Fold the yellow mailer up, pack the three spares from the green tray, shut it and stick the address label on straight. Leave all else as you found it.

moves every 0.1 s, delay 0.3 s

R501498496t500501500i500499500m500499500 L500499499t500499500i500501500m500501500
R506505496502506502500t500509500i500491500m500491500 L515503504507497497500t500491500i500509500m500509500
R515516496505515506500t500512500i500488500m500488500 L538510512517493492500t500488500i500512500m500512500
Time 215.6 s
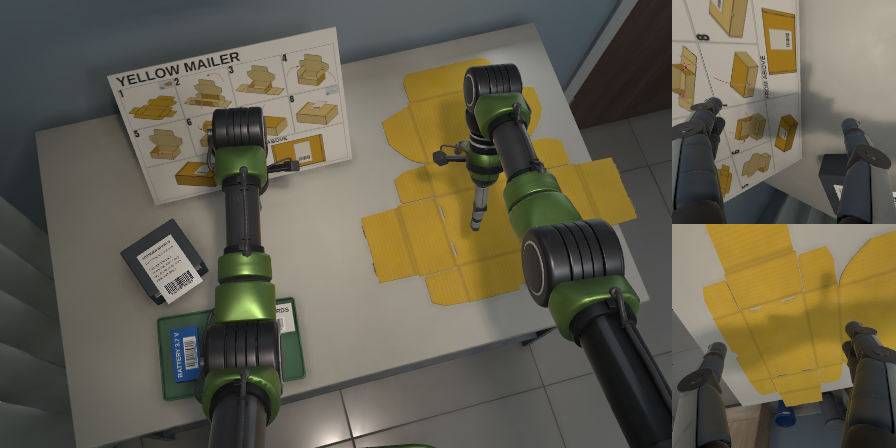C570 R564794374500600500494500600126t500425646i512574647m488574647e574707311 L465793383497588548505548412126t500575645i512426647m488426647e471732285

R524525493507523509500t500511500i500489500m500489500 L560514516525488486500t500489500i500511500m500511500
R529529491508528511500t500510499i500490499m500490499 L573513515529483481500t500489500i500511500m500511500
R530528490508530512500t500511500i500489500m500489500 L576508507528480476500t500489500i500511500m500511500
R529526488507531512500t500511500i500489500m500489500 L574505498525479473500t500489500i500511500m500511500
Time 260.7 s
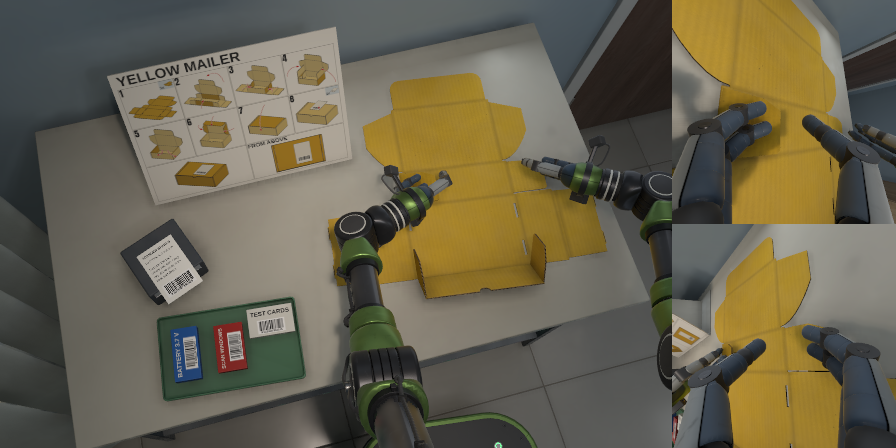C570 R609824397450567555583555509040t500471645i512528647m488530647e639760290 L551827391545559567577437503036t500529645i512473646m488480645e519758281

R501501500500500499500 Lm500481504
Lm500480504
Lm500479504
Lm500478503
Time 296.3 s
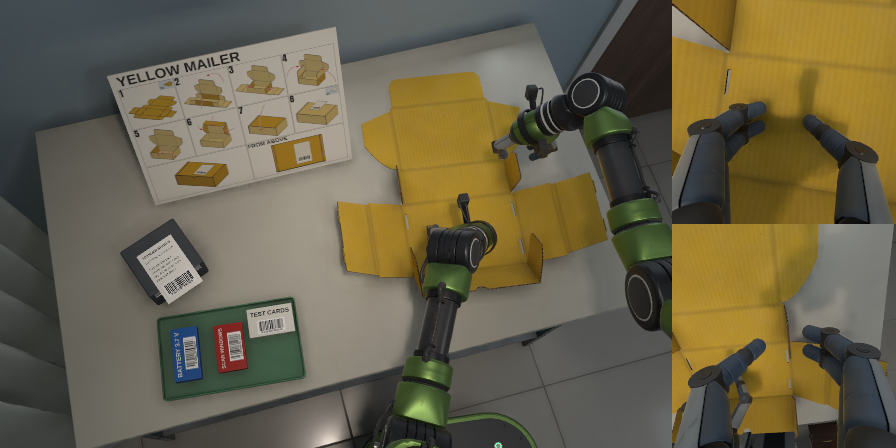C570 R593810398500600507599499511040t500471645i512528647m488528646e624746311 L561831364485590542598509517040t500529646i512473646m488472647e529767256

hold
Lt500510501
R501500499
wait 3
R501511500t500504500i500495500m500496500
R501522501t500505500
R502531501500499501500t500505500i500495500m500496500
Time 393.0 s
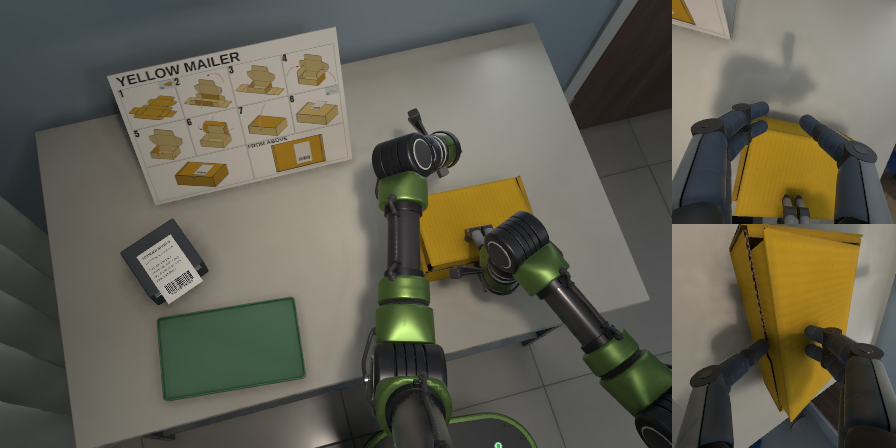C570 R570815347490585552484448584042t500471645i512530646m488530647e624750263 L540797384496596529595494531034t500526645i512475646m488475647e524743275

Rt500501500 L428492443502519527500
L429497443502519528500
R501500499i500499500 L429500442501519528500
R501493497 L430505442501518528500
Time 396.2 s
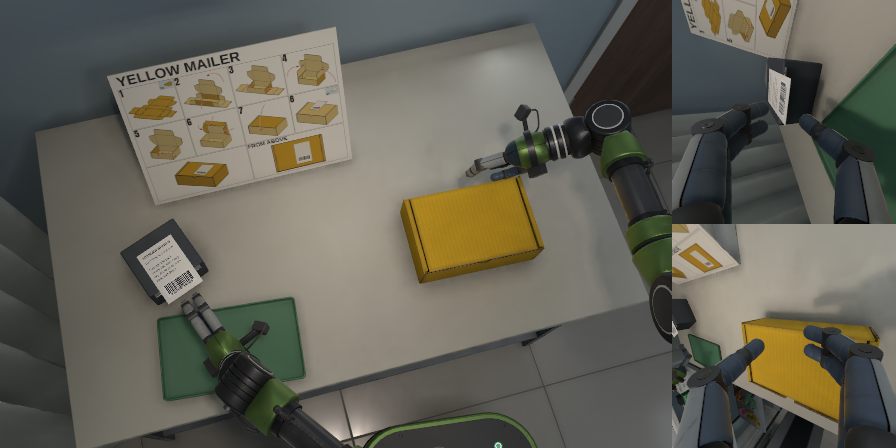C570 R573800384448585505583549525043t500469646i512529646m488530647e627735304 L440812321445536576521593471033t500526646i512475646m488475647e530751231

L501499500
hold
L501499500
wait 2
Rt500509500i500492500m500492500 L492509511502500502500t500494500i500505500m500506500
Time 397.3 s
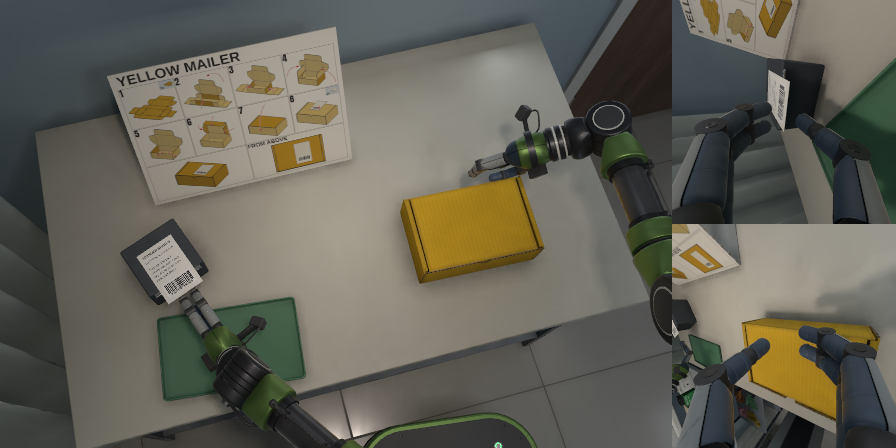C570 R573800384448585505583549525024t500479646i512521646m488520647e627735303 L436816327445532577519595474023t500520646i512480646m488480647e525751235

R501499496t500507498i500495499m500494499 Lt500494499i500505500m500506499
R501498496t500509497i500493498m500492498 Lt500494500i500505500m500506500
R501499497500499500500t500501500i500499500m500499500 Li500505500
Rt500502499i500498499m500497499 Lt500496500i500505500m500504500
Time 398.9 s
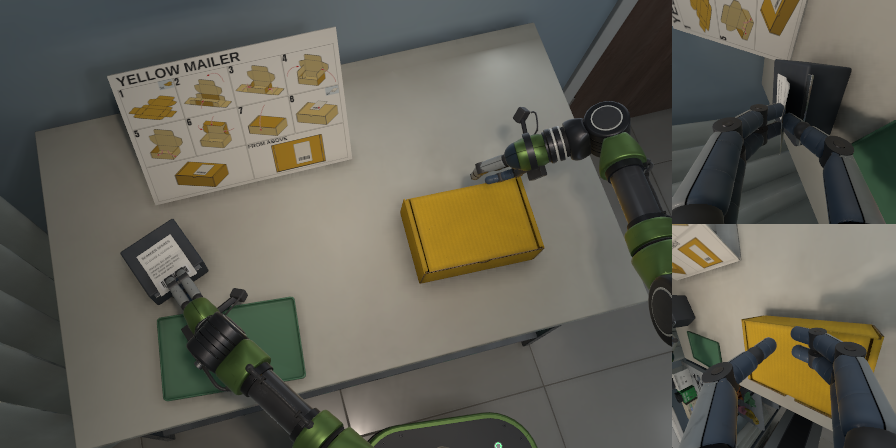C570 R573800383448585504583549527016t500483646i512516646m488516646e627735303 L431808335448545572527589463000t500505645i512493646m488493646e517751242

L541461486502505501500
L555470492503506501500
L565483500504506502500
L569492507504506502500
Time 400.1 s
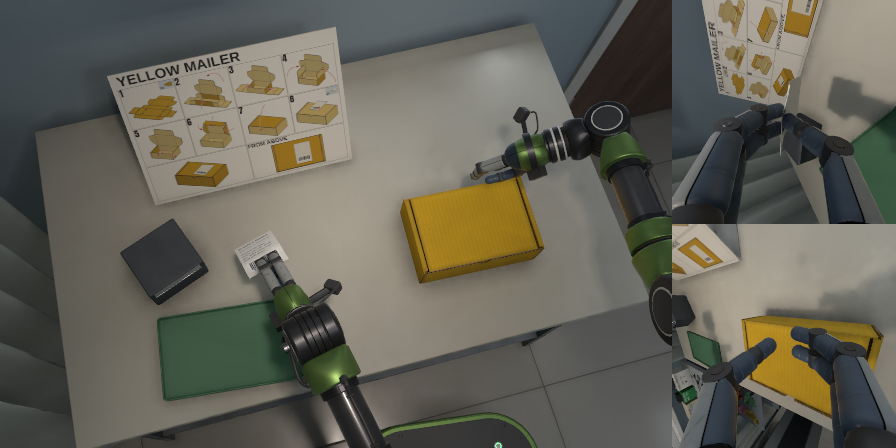C570 R573800383448585504583549527016t500483646i512516646m488516646e627735303 L479792337458543580520590462000t500506645i512493646m488494646e531749218

L570501511503506501500
L570501511503506501500
L570501511503506501500
L570501511503507501500
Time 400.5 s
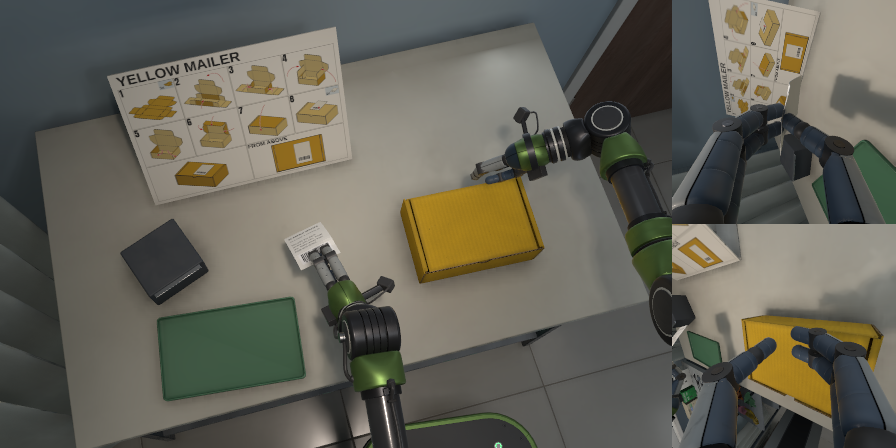C570 R573800383448585504583549527016t500483646i512516646m488516646e627735303 L501792340462539584517592465000t500506645i512493646m488494646e525748213

L570501511503507501500
L570501511503506501500
L570501512503506501500
L570501512503506501500
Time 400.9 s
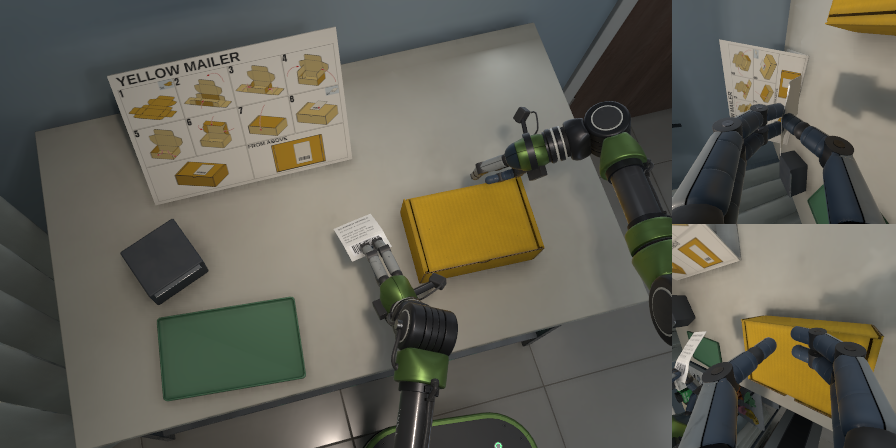C570 R573800383448585504583549527016t500483646i512516646m488516646e627735303 L524792343467536587513593467000t500506645i512493646m488494646e519749217

L570502514503506501500
L570503516503506501500
L569504518503506501500
L567505519503506501500
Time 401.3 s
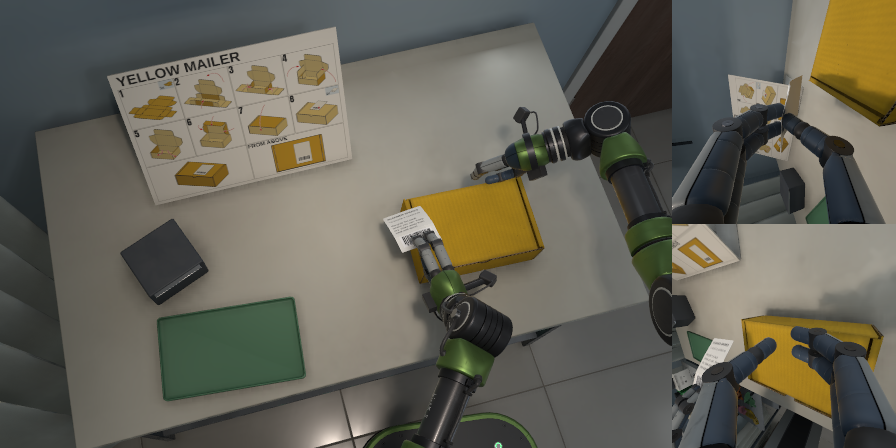C570 R573800383448585504583549527016t500483646i512516646m488516646e627735303 L546793347472532590510595469000t500506645i512493646m488494646e518751227

L560505518503506501500
L550505515502505501500
L533503510
hold
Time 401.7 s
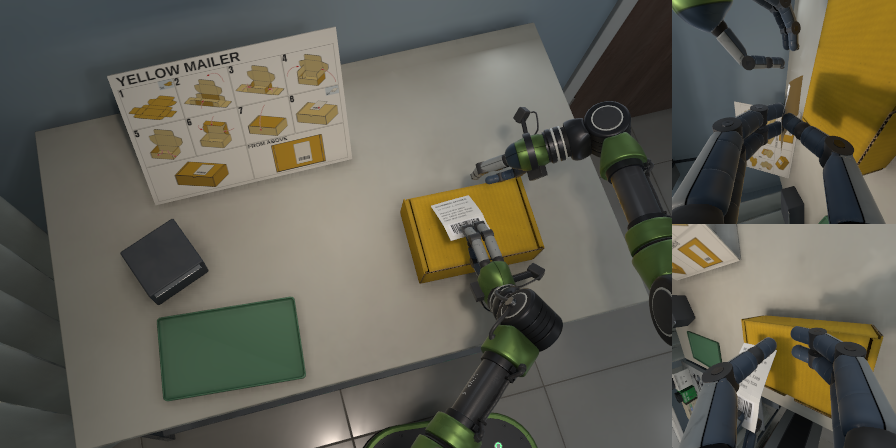C570 R573800383448585504583549527016t500483646i512516646m488516646e627735303 L568795353477529593507596472000t500506645i512493646m488494646e526751239

hold
hold
hold
hold
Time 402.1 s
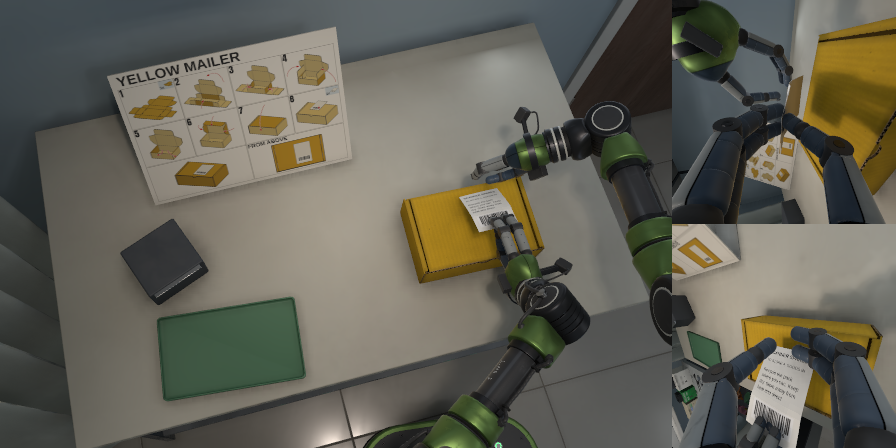C570 R573800383448585504583549527016t500483646i512516646m488516646e627735303 L577795356479527594506596473000t500506645i512493646m488494646e530751243

hold
hold
L499499498
hold
R499498498
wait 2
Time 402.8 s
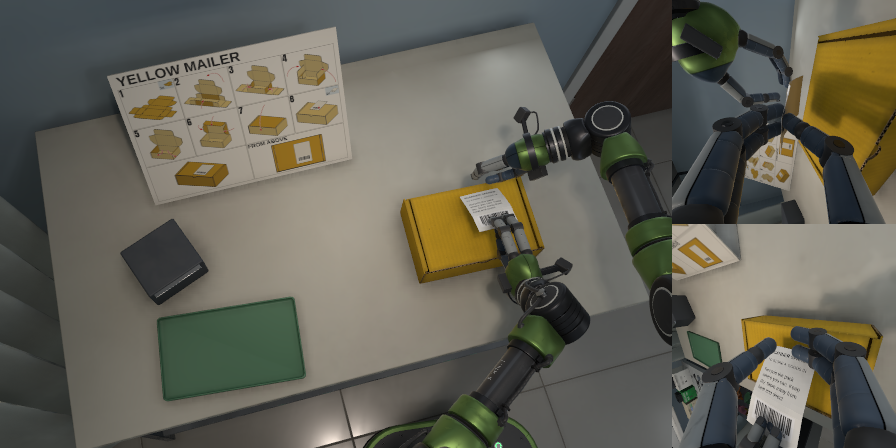C570 R573800383448585504583549527016t500483646i512516646m488516646e627735303 L576795355480528594506596473000t500506645i512493646m488494646e530751243

hold
R500503497 L500508501501500500500
R499506495 L500517501501501500500
R499509493 L500523500498501499500
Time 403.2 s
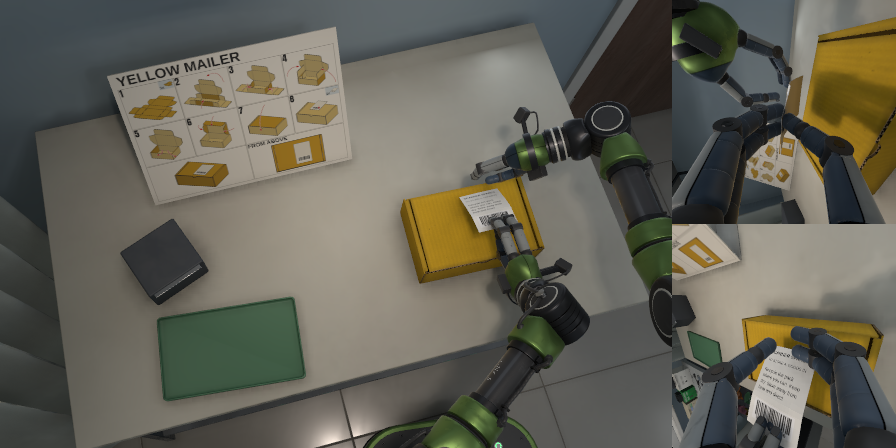C570 R573800382448585504583549527016t500483646i512516646m488516646e627735303 L576795355480528594506596473000t500506645i512493646m488494646e530751243

R499510492 L500524497494501498500
R499510491 L501523494488500497500
R499510491 L502522492483500496500
R498510491501500501500 L502520492479500495500
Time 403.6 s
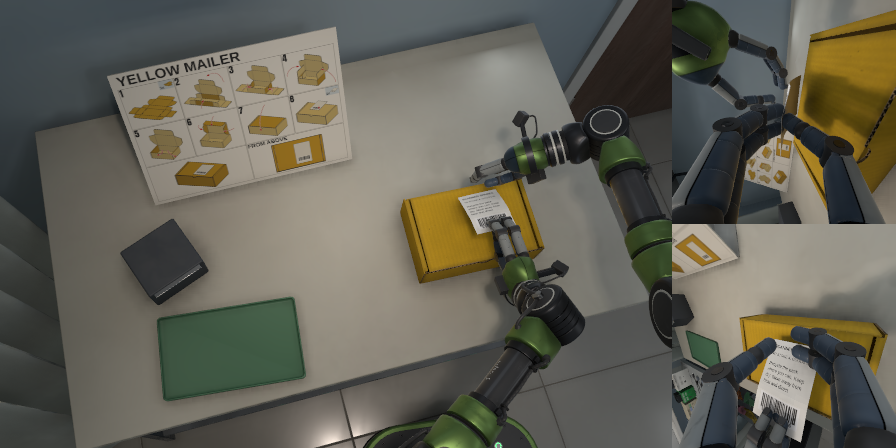C570 R573802381448585504583549527016t500483646i512516646m488516646e627736302 L576801356480529594506596471000t500506645i512493646m488494646e531751244

R499511492 L502518494478500494500i500510496
R499516493 L501512496483500496500
R500519494 L501506498
R500518496
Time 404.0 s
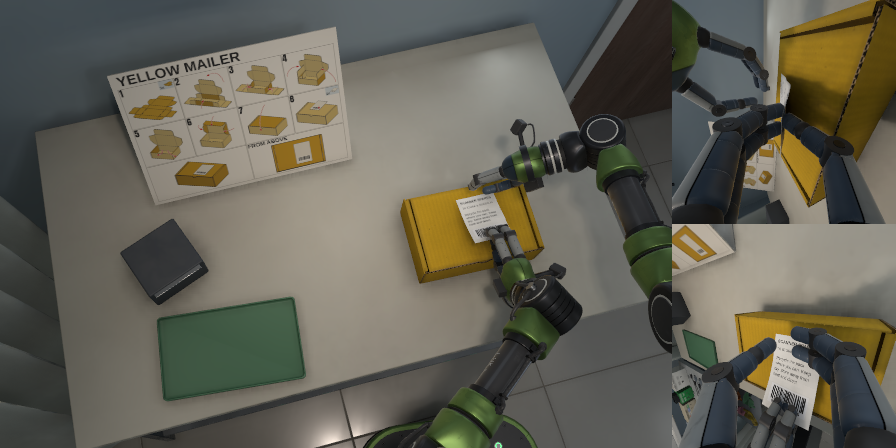C570 R572806379448585504583549527016t500483646i512516646m488516646e627737300 L577809353482548586510588453000t500506645i512493646m488494646e532750247

R500514497
R500508498
R500505498m500502501
R499504498m500504502
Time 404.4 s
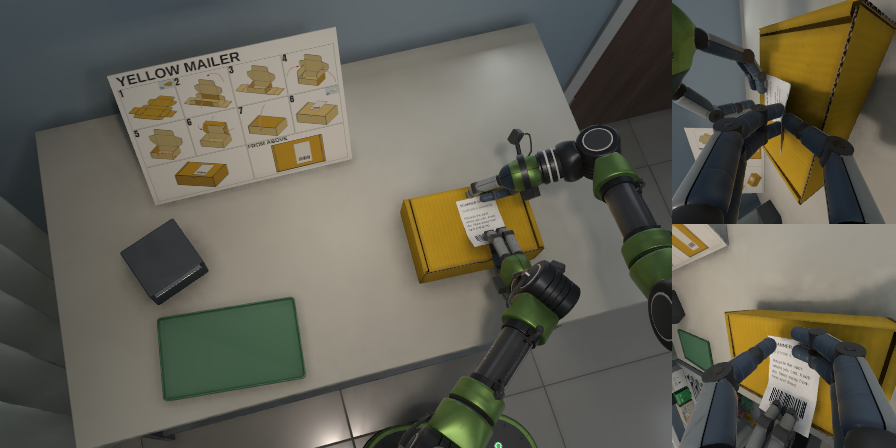C570 R572811377447585505582550527015t500483646i512516646m488514646e626735302 L577811353483556581511583445000t500506645i512493646m488493646e534750249

Rm500506503
R499503498m500507504
Rm500509504
Rm500510504
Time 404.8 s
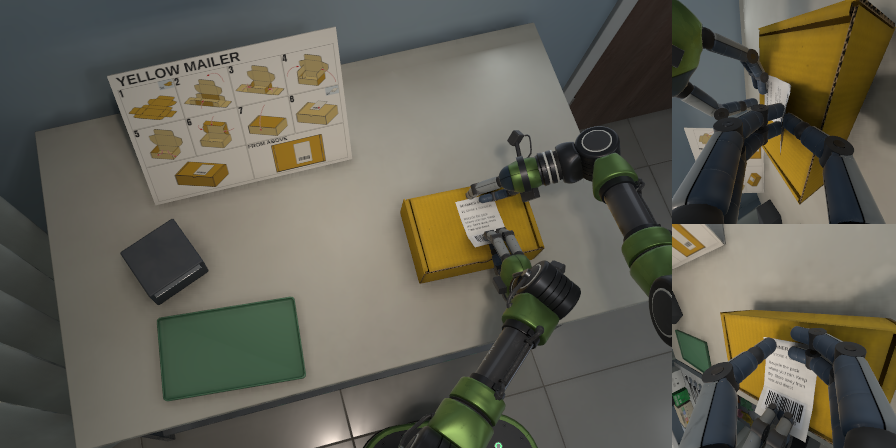C570 R573812378447585505582550527013t500483646i512516646m488511644e626735303 L577811353483556581511583445000t500506645i512493646m488493646e534750249

Rm500511505
R499502496m500513505 L499499500498500499500t500495498i500505498m500505498
R499500494m500514505 L499499502496500498500t500501500i500501500m500501500
R500500490m500515505 L499498503494500498500t500502500i500498500m500498500
R501500486m500515504 L498498503493500498500t500503500i500497500m500497500
R502502486m500515504 L499497503494500499500t500503500i500496500m500496500
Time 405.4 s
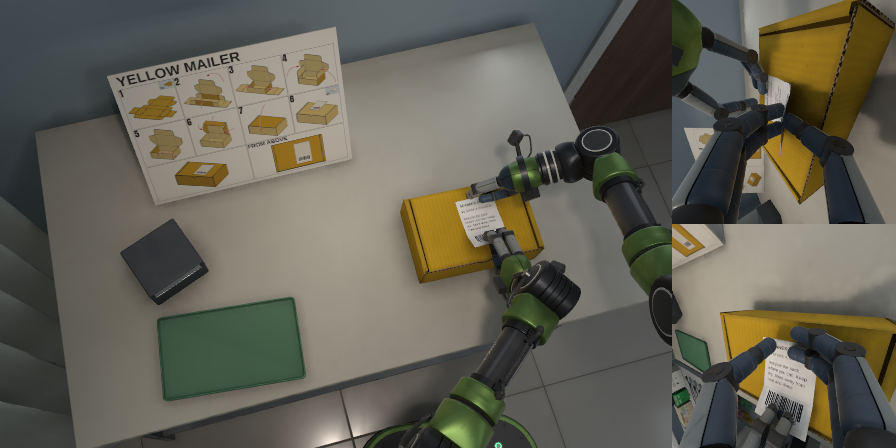C570 R573812378448585505583549527013t500483646i512516646m488511645e626735303 L577811353483556581512583445000t500506645i512493646m488493646e534750249

R501505490 L499497502495500499500t500509500i500492500m500492500
R500507495m500514503 L499498501495500499500t500510500i500494500
R500509498 L499498502495500499500t500510500
R499510498 L498499503492500498500t500508500
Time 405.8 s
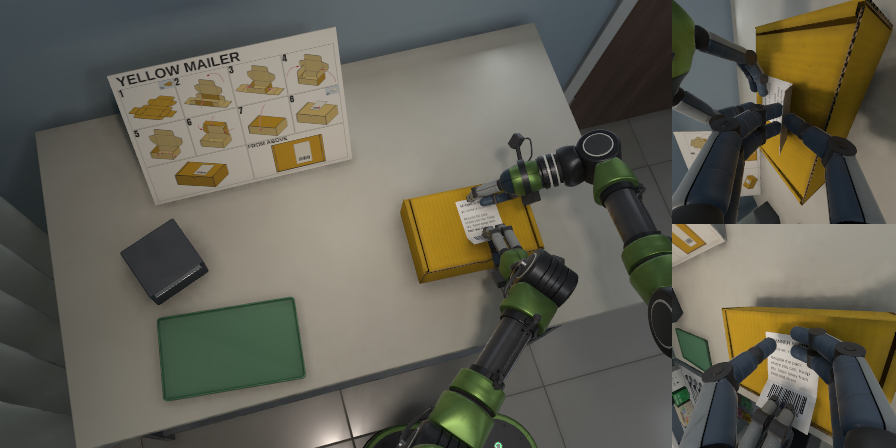C570 R573811375447585505582549528015t500483646i512516646m488515647e627738298 L577810354484562577513578439002t500509645i512490646m488490646e535749252

R499509498m500516504 L498501504487500497500t500505501
L498503505482500496500
Rm500519506 L498503505479500495500t500501501
Rm500520506 L498503505481500495500t500500501
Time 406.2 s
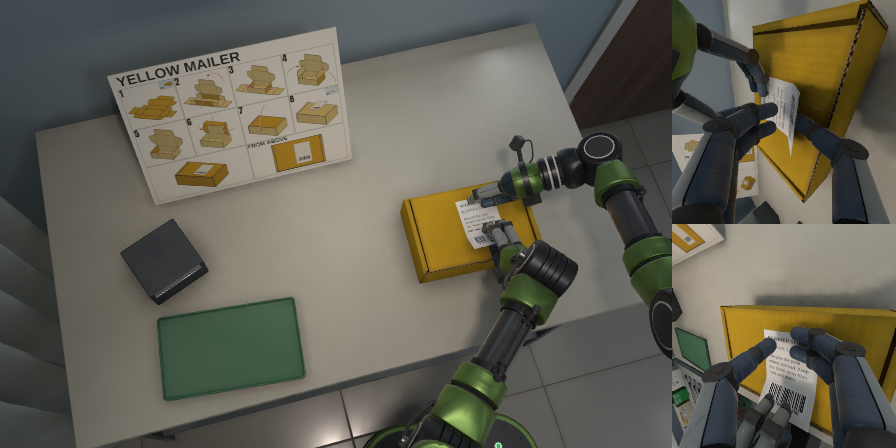C570 R573812375447585505582549528014t500483646i512516646m488512644e627737300 L577810354485568572514574434018t500520645i512485646m488484646e536748255

Rm500521507 L498501504487500496500t500498501
Rm500522507
Rm500523507 Lt500497500
Rm500524507 Lt500496500
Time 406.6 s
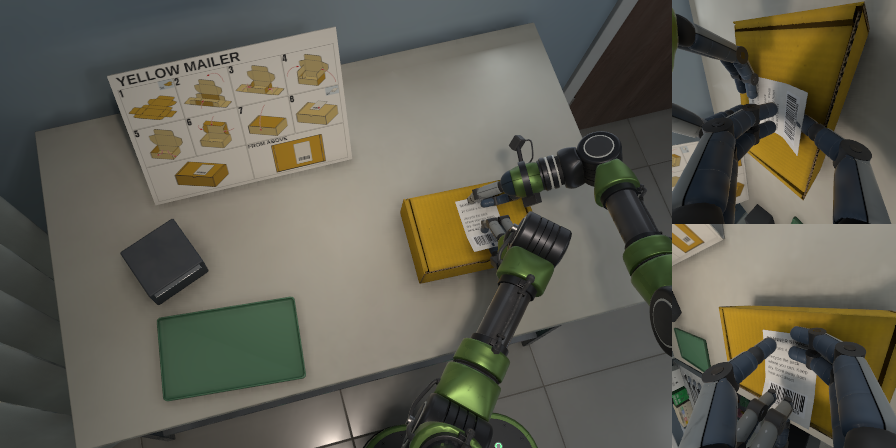C570 R573812375448585505583549527013t500483646i512516646m488512644e627737300 L577811355488582556517558420020t500521645i512485646m488484646e539746263

Rm500525507 Lt500496500
Rm500526507 L499501502499500500500t500496500
Rm500527507 L499501502494500499500t500497500
Rm500528507 L499502501489500498500
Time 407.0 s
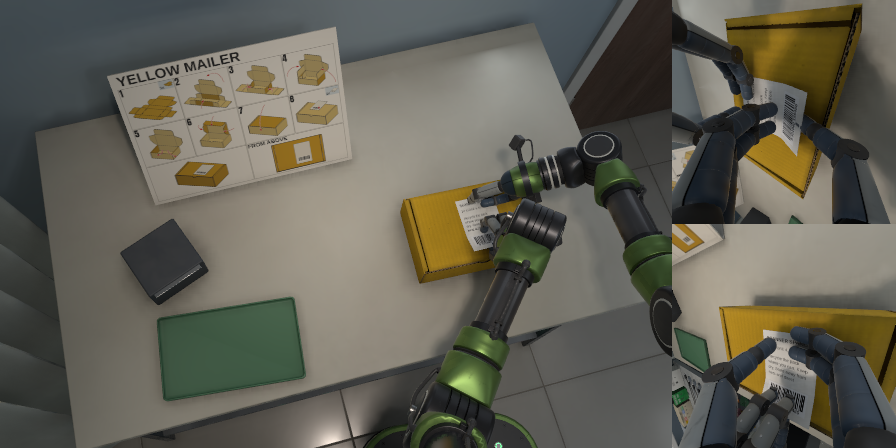C570 R573812375448585505583549527014t500483646i512516646m488512645e627737300 L577811355489584553517554418018t500519646i512485646m488484646e539746264

Rm500528506 L500501498489500498500
Rm500529506 L501500494
L502500489
Rm500530506 L502498486t500501499
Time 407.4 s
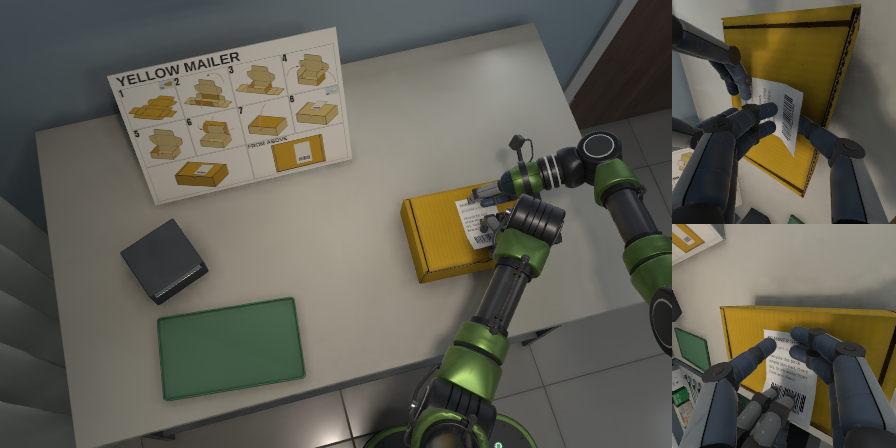C570 R573812375448585505583549527014t500483646i512516646m488513646e627737300 L577812355490588547518548414015t500516646i512485646m488484646e540744268

Rm500531506
Rm500532506 L501498492
Rm500533506 Lt500501500
Rm500533506
